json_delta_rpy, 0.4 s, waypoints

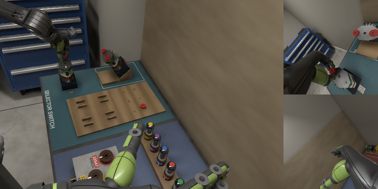R 448 -292 436, 82 55 -14, 57 -82 6, 96, tips 15 -12 123, 21 106 124, 4 106 125, -13 107 122, -28 104 102. L 364 411 127, 0 0 -100, -47 -88 0, 13, tips 16 -32 124, 24 -60 125, 5 -61 125, -10 -40 60, -21 -39 55. Base. Camera 328 -418 684, 32 65 -69, 92 -37 9

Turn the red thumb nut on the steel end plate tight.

{"right": {"position": {"x": -1.0, "y": 0.6, "z": 0.4}}, "left": {"position": {"x": -1.8, "y": 0.4, "z": -0.9}, "rotation": {"roll": -0.5, "pitch": 0.0, "yaw": -46.4}, "grip": 0.00, "thumb": {"thumb_x": -0.3, "thumb_y": -10.4, "thumb_z": -3.0}, "index": {"index_x": -1.5, "index_y": 5.4, "index_z": -2.0}, "middle": {"middle_x": 1.0, "middle_y": 6.0, "middle_z": -2.5}, "ring": {"ring_x": 0.0, "ring_y": -0.5, "ring_z": -2.6}, "little": {"little_x": -0.2, "little_y": -1.0, "little_z": -2.6}}}
